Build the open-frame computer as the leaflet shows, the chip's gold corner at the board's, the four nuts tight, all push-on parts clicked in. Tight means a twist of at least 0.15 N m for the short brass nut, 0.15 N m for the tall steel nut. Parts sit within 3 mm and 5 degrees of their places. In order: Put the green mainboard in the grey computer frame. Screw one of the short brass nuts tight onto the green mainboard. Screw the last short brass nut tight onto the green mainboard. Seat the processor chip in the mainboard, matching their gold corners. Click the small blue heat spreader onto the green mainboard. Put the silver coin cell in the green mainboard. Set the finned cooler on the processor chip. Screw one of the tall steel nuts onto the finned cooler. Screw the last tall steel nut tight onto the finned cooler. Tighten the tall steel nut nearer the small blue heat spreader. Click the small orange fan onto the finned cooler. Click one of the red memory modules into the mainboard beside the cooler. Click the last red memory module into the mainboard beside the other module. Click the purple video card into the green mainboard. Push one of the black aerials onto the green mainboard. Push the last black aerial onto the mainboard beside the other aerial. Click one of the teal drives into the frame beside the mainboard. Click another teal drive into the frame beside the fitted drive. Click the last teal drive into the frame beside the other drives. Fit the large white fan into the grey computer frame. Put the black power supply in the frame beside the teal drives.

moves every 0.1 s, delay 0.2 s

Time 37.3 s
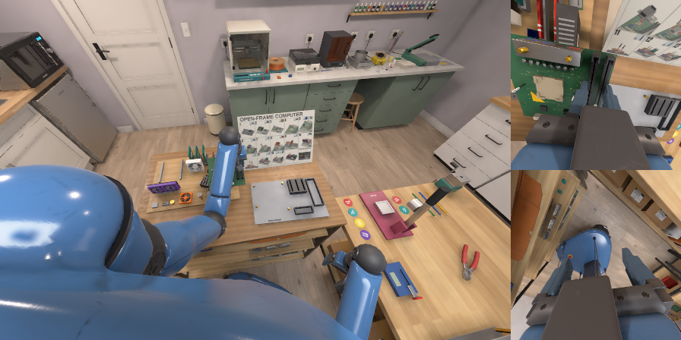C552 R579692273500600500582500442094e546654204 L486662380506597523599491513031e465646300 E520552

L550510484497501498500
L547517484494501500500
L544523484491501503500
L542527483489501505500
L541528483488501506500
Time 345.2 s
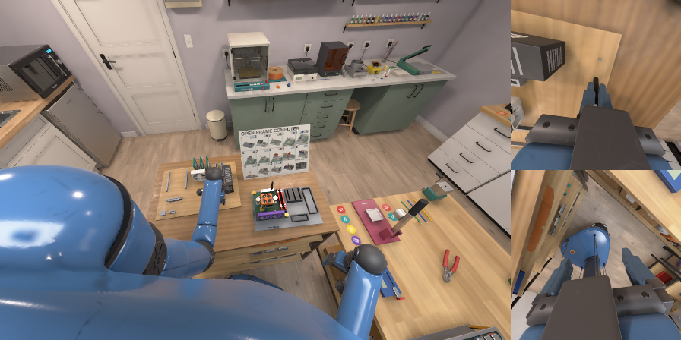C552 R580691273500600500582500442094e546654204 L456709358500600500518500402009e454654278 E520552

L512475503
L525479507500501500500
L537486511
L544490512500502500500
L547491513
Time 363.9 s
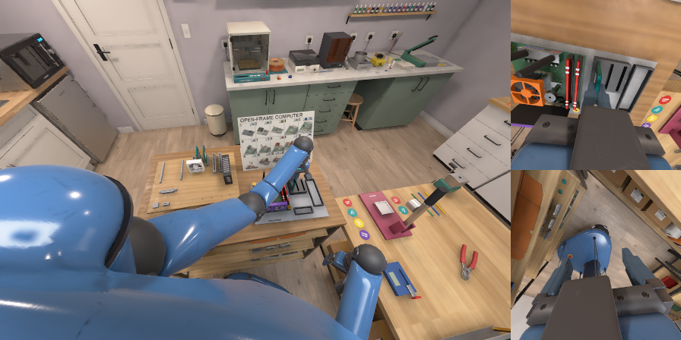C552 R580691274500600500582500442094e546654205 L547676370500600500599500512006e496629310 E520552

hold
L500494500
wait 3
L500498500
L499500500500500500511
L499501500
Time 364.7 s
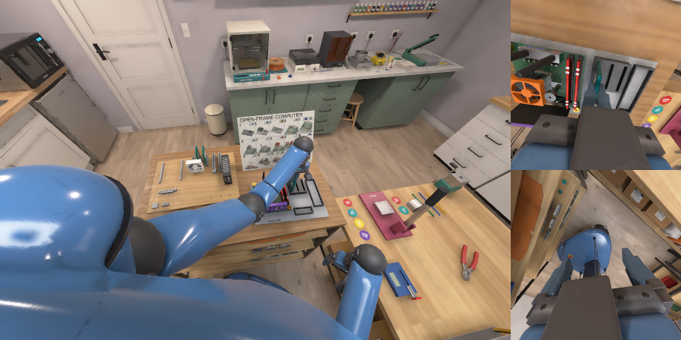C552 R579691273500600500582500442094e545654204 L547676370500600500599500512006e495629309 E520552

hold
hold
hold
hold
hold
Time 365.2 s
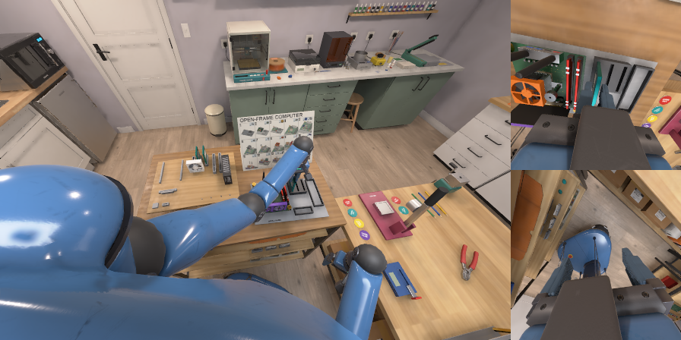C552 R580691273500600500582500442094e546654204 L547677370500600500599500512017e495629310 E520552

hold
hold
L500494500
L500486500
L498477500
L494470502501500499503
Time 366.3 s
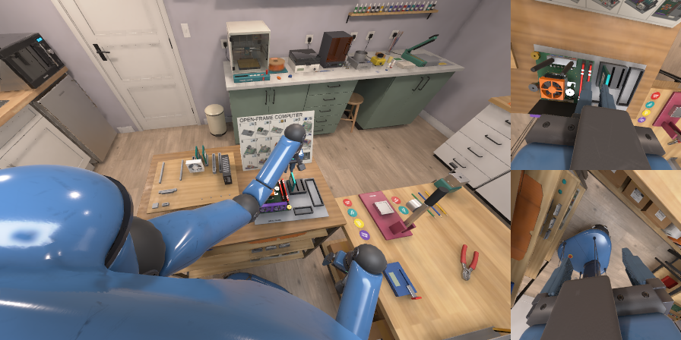C552 R579691273500600500582500442094e545654204 L534660375507599509599492511020e488634310 E520552

L452500518503499500500
L452502517502499501500
L451503517501499502500
L451503518500499503500
L451502518
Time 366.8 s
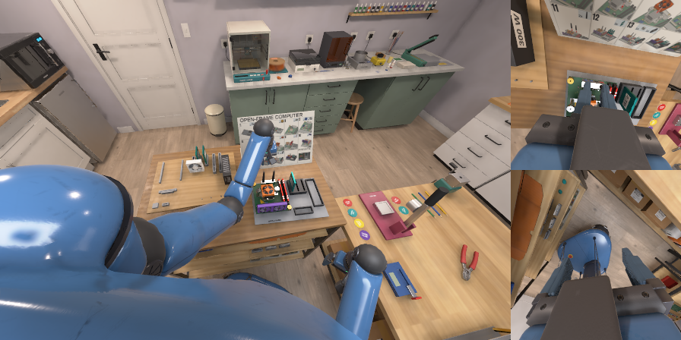C552 R579691273500600500582500442094e545654204 L504660387506599515599492513020e475638311 E520552

L451502517499499502500
L451503517498499502500
L451503517498499503500
L451503517497499503500
L451502516496499502500
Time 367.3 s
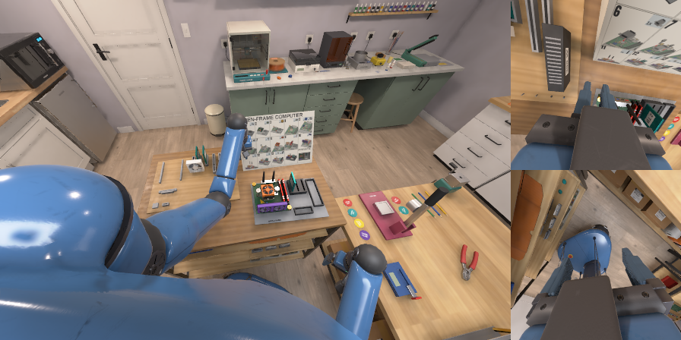C552 R580691273500600500582500442094e546654204 L477662396502599511599496515020e464636317 E520552

L451502516495499501500
L451503516494499501500
L452503516494500501500
L452502516496500501500
L452502517
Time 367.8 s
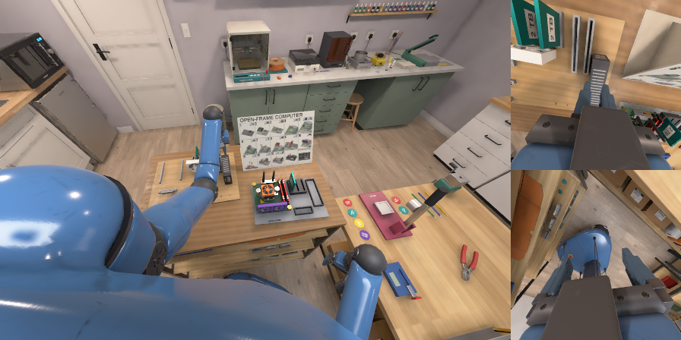C552 R580691273500600500582500442094e546654204 L452664405501600501599499516020e453627327 E520552

L452502518500499500500
L452502517
L456503516501499501500
L462504514
L474506510
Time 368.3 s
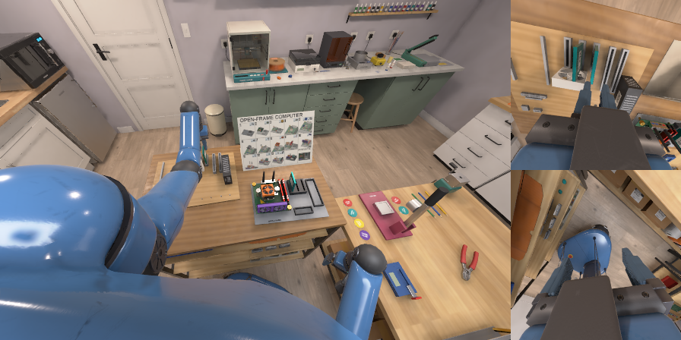C552 R580691273500600500582500442094e546654204 L425665414500600499599500517020e440614336 E520552

L487507505
L496504502
hold
hold
hold
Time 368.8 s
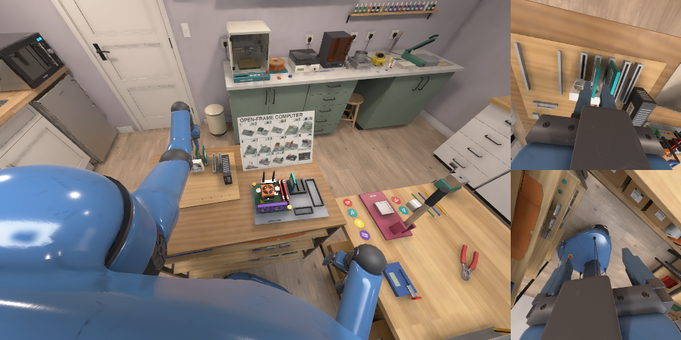C552 R579691273500600500582500442094e545654204 L418668417500600500598500517020e436608339 E520552

L500505500500499500500
L499511499
L500514499
L500516500
L500514500
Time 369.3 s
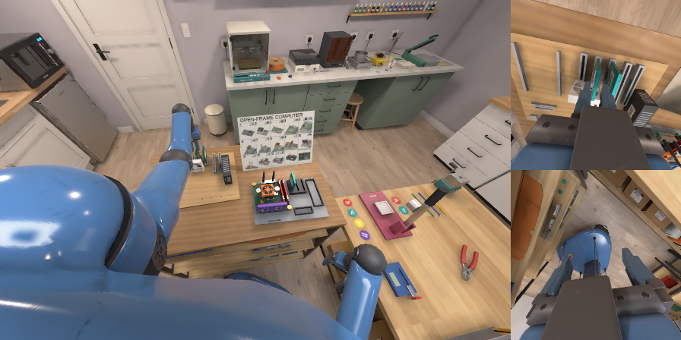C552 R580691273500600500582500442094e546654204 L417672417500600500598500518020e436608339 E520552

L500510500
L500505500
hold
L500500500
L500500500500500500480
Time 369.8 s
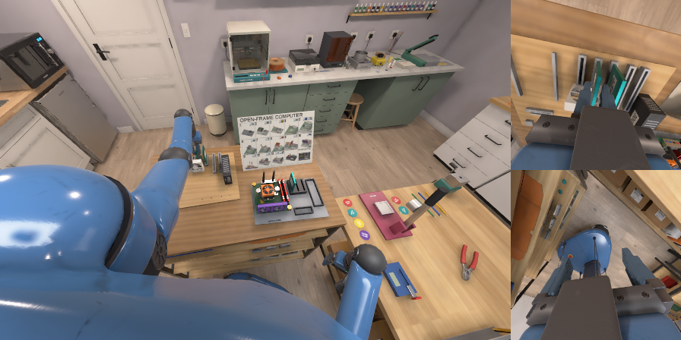C552 R580691273500600500582500442094e546654204 L418677417500600500598500518020e435607339 E520552

hold
hold
hold
hold
hold
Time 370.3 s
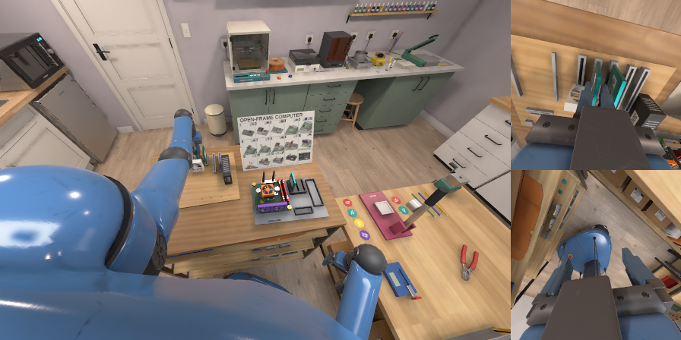C552 R580691273500600500582500442094e546654204 L417677417500600500598500518006e435606340 E520552

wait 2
L500493500
L500485500
L500475500
L500467499
L500464499
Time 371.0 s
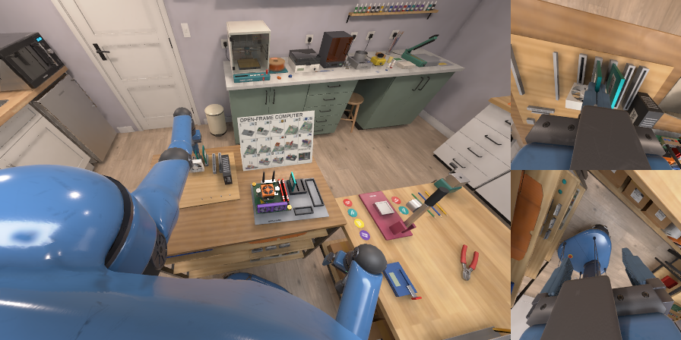C552 R580691273500600500582500442094e546654204 L418673417500600500598500518006e436608339 E520552

L500464499
L501463500
L503464499
L509471497501500500500
L516480495503500500500
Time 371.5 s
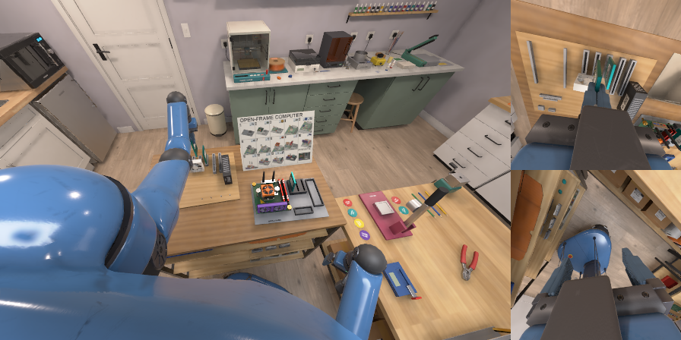C552 R580691273500600500582500442094e546654204 L418651416500600500598500518006e436606340 E520552

L525489494508500501500
L532495493512500502500
L541498489513501501500
L549498486512501500500
L552498485509501499500
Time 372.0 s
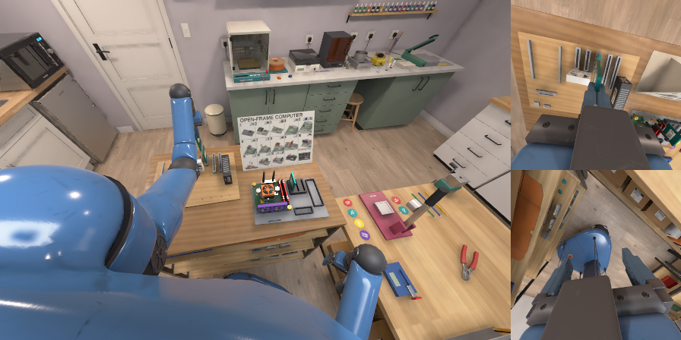C552 R580691273500600500582500442094e546654204 L434644413498598517598499517006e444622331 E520552

L552498484507501498500
L552498484506501497500
L552498484505502496500
L553498484504502496500
L553498484503501496500
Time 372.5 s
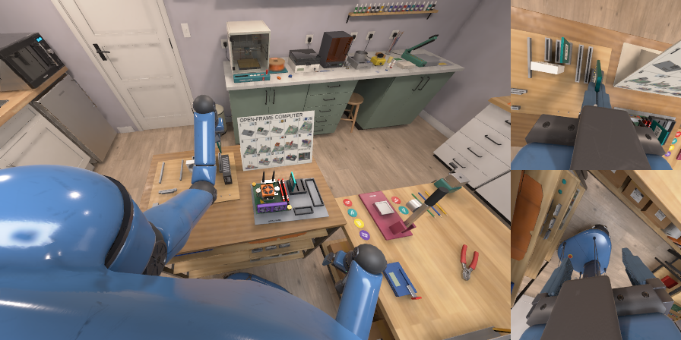C552 R579691273500600500582500442094e546654204 L460643405501595531599494515006e457634320 E520552

L553498483502501496500
L553498483501502496500
L552498483500502496500
L552498483500502496500
L552498482499502496500
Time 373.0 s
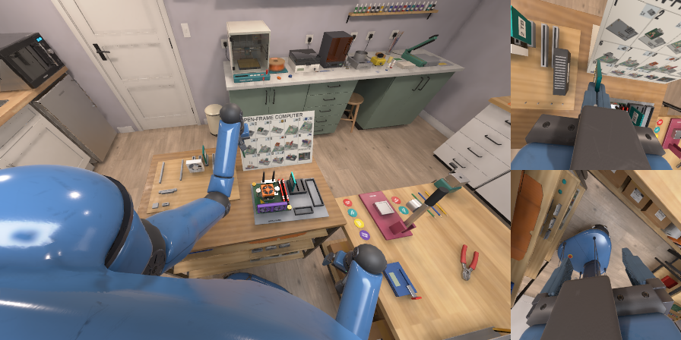C552 R579691273500600500582500442094e545654204 L492642394510593535598485512006e469637314 E520552

L552498482498501496500
L552499482497501496500
L553500482497502497500
L552503482496502498500
L551505481495502499500
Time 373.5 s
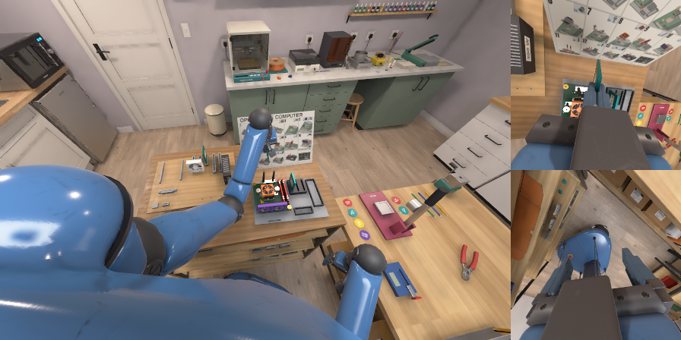C552 R580691273500600500582500442094e546654204 L519642386516594531597480510006e482636311 E520552

L551507481494501500500
L549509482492501502500
L541512483491501504500
L532515486491501505500
L520524490490501507500
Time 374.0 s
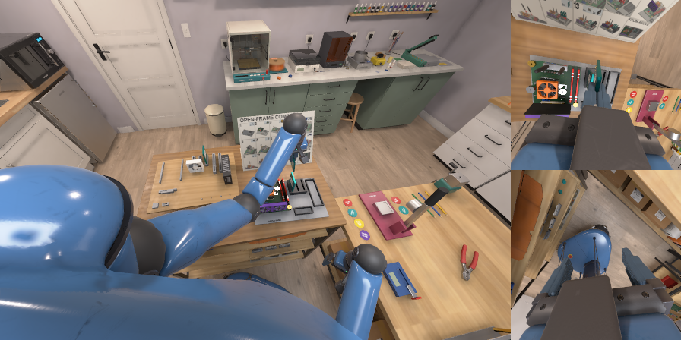C552 R579691273500600500582500442094e546654204 L547646375515597519598483510006e496628311 E520552

L510532493489500509500
L503534496491500507500
L499531498495500504500
L498524499498500502500
L499516499
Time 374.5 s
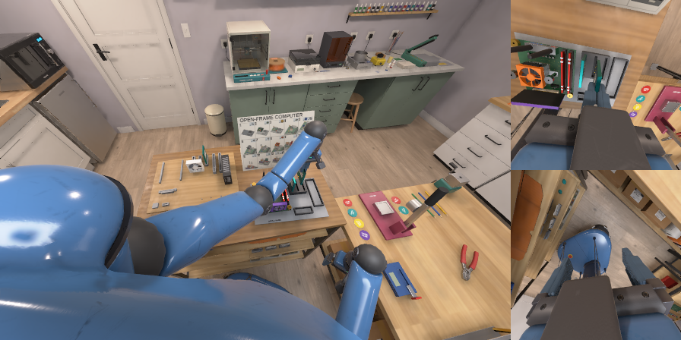C552 R579691273500600500582500442094e545654204 L555662371501600501599499511006e502622313 E520552

L500508499
L500502500500500500500
hold
hold
L500503500
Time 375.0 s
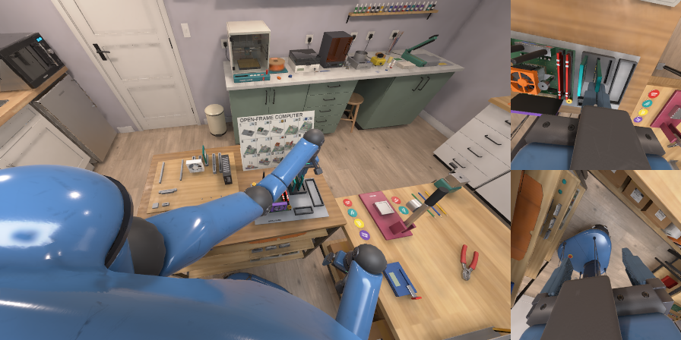C552 R579691273500600500582500442094e545654204 L555668371500600500599500511006e501623313 E520552

L500506500
L500506500
L500504500
L500503500
L500504500
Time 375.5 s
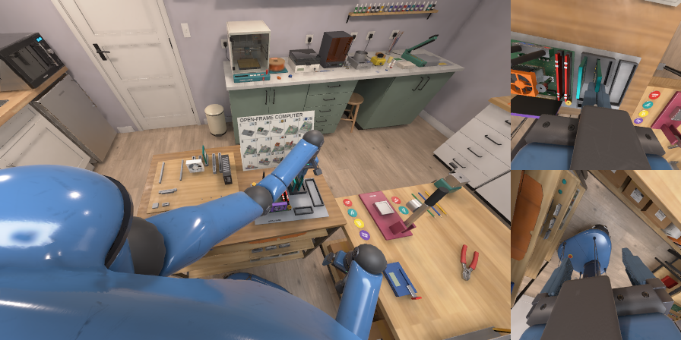C552 R580691273500600500582500442094e545654204 L555670371500600500599500511006e501623313 E520552

L500504500
L500503500
hold
hold
hold
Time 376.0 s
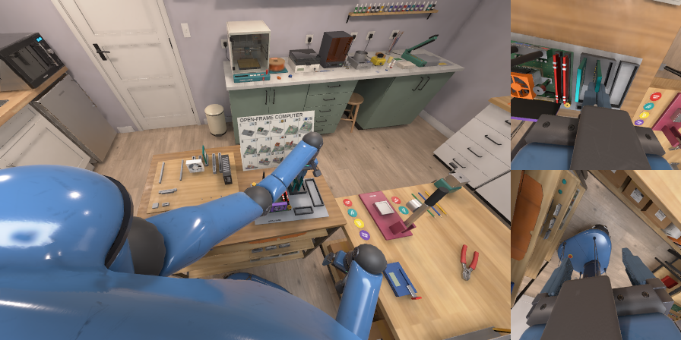C552 R579691273500600500582500442094e545654204 L555673371500600500599500511006e501623312 E520552

L500503500
L500507500
L500509500
L500509499
L500508499
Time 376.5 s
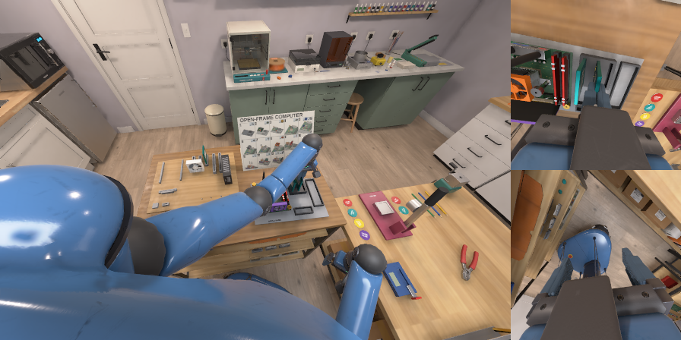C552 R580691273500600500582500442094e546654204 L555675371500600500599500511006e501623312 E520552

L500507500
L500510500
L500513500
hold
hold
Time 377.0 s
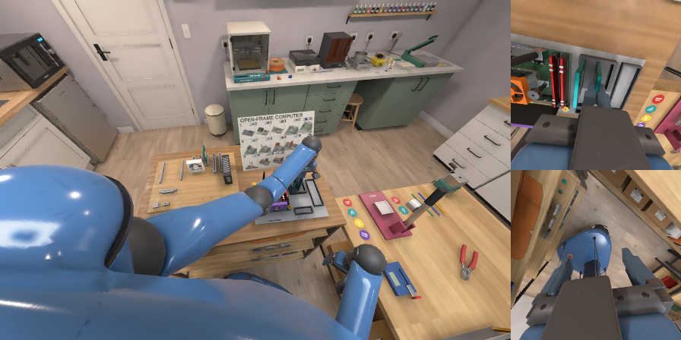C552 R580691274500600500582500442094e546654205 L556677372500600500599500511006e502623314 E520552

L499507500
L499501500
L500498500
L500495500
hold
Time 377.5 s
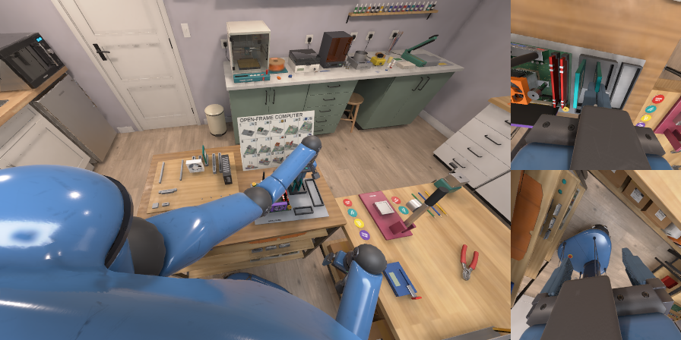C552 R579691273500600500582500442094e545654204 L555676371500600500599500511006e501624312 E520552

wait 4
L500498500
L500500500500500500511
L500501500
hold
hold
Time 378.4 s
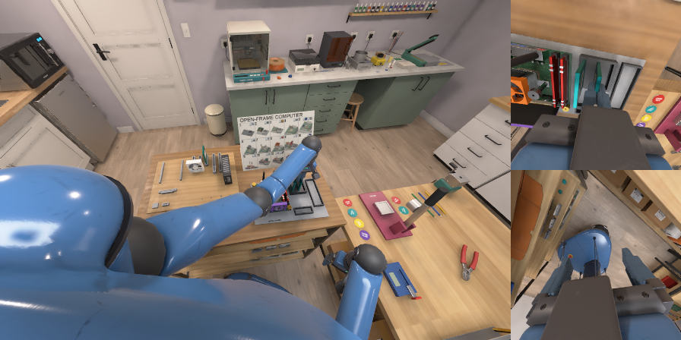C552 R580691273500600500582500442094e546654204 L555677371500600500599500511006e501623312 E520552

hold
hold
hold
hold
L500494499
L500486500
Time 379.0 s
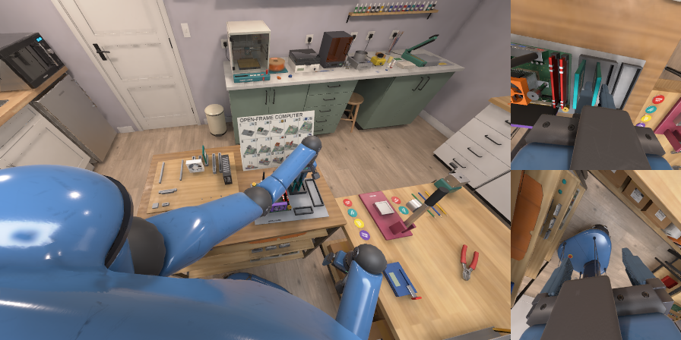C552 R579691273500600500582500442094e546654204 L555677371500600500599500511017e501623312 E520552

L498477501
L494471502500500500503
L482474506
L469481511
L460487515502499499500
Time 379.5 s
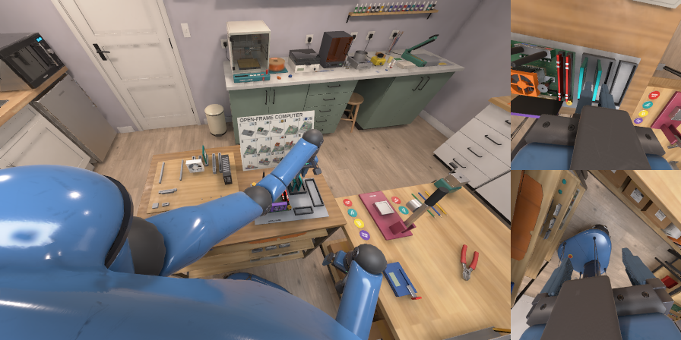C552 R579691273500600500582500442094e545654204 L553666372500600501599500511017e500623313 E520552

L455490518504499497500
L452493519505499497500
L452495519505499498500
L452499519
L452501518502500500500
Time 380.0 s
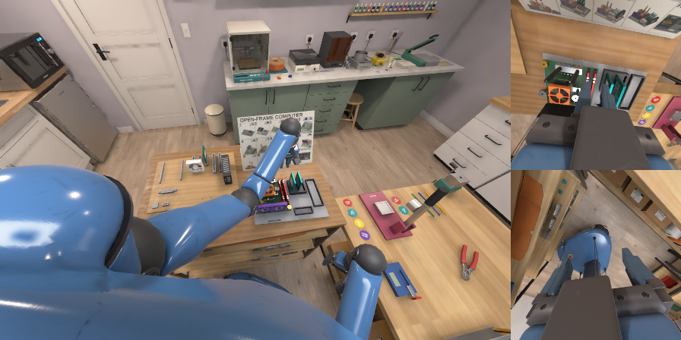C552 R580691273500600500582500442094e546654204 L526659382505600508599494513020e486631314 E520552

L452502518501499501500
L452503518
L451503518500499502500
L451503517499499502500
L452503517498499502500
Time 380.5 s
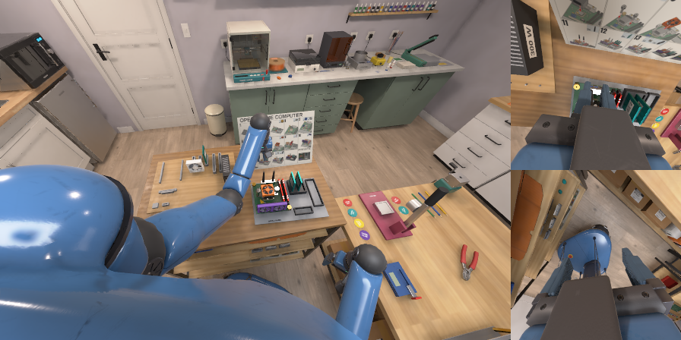C552 R580691273500600500582500442094e546654204 L499661392504600509599495514020e473634317 E520552

L452503517497499502500
L451503517496499502500
L451502517495500502500
L452503517496500501500
L452503517498499500500
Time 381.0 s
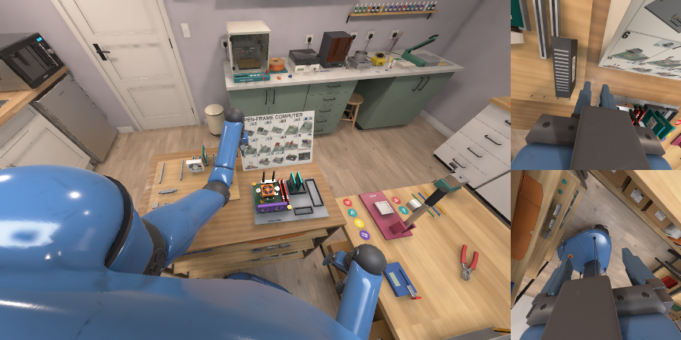C552 R579691273500600500582500442094e545654204 L474662401501600503599499515020e462628325 E520552

L452502517
L452502517500499501500
L452502517
L453502518
L456503517501499500500
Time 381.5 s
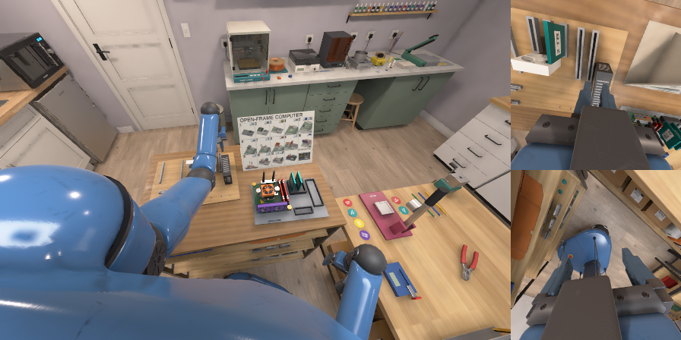C552 R580691273500600500582500442094e546654204 L445664412500600499599500517020e449619334 E520552

L462505514
L474506509
L487507505
L496504502
hold
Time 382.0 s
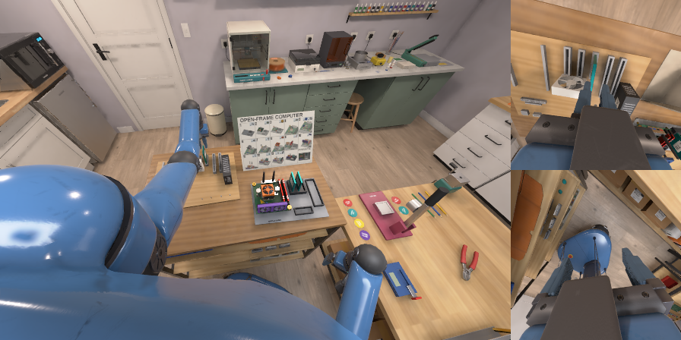C552 R580691273500600500582500442094e546654204 L427668418501600500598500517020e441609339 E520552

hold
hold
L500505500
L499511500500499500500
L499515500
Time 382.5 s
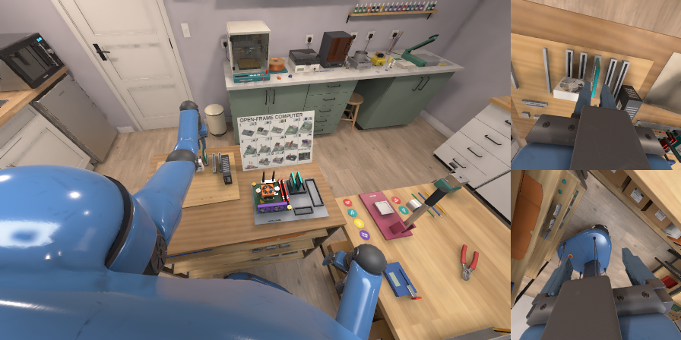C552 R579691273500600500582500442094e546654204 L427668419500600500598500517020e440608340 E520552

L500516500
L500514500
L500511500
L500506500
hold
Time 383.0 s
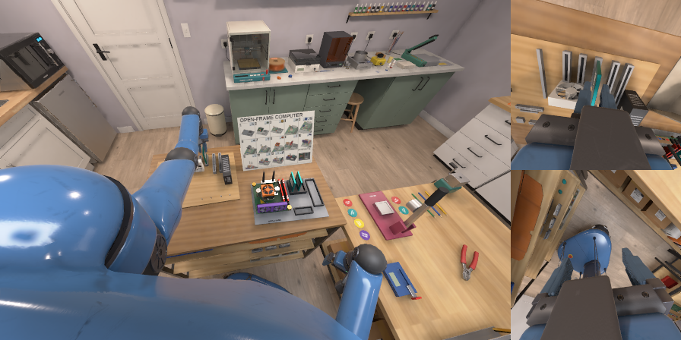C552 R580691273500600500582500442094e546654204 L427677418500600500598500518020e440607340 E520552

hold
L500499499500500500480
hold
L500500500
hold
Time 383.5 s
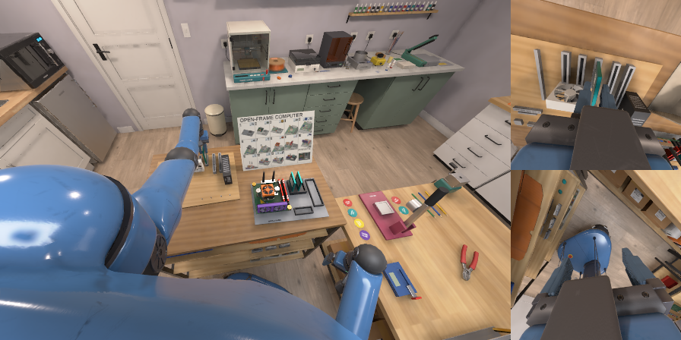C552 R580691273500600500582500442094e546654204 L427677418500600500598500518020e440607340 E520552

hold
hold
hold
hold
L500493500
L500485500
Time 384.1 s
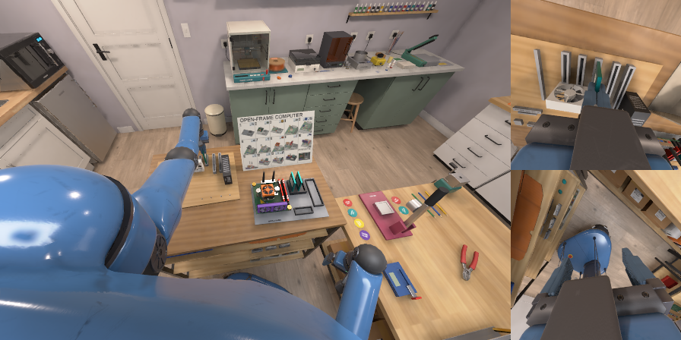C552 R580691273500600500582500442094e546654204 L427677418500600500598500518006e440607340 E520552

L502476499
L505468498
L516466494
L528468490
L538473487501501500500
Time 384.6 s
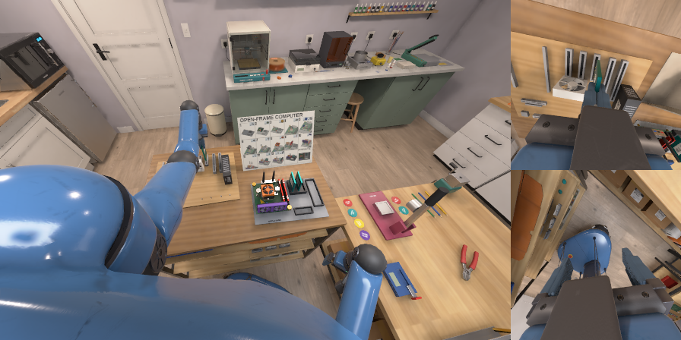C552 R580691273500600500582500442094e546654204 L432661417500600501598500518006e442611338 E520552

L543476486503501500500
L546480486508501500500
L547484487512501500500
L549488486512501499500
L550490485510501497500
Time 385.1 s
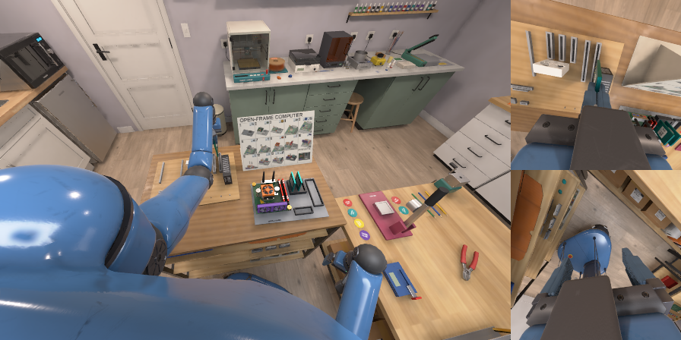C552 R579691273500600500582500442094e545654204 L453651410500599513599498516006e454625329 E520552

L550492485507501497500
L550493485506501497500
L551493484505501496500
L551494483503501496500
L550494483502501496500
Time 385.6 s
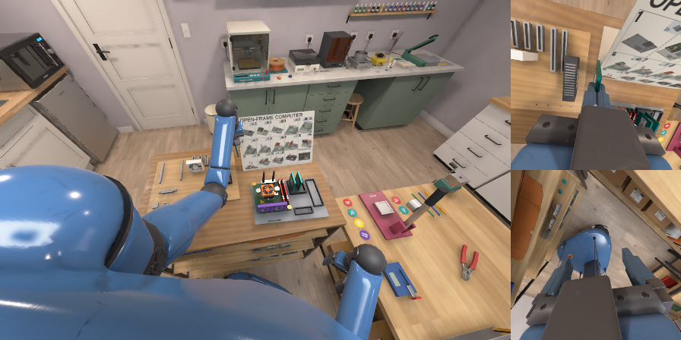C552 R579691273500600500582500442094e546654204 L485646401506596528599490514006e465633320 E520552

L550494484501501496500
L550494483500502496500
L550494483500502497500
L550493483499501497500
L550493482498501497500
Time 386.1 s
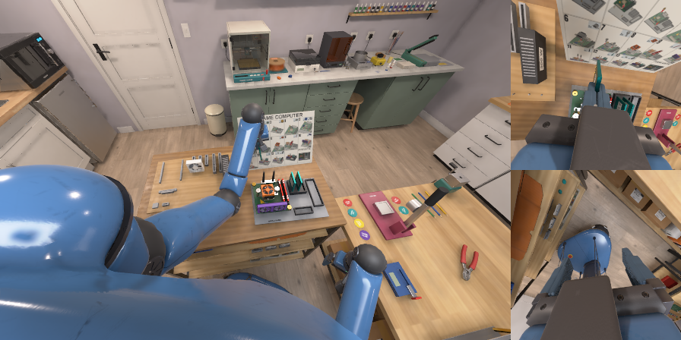C552 R580691273500600500582500442094e546654204 L510643392512595529598484511006e477634315 E520552

L550494482498502497500
L550495482498502498500
L549494482497501498500
L549495482496501499500
L548499482495501501500
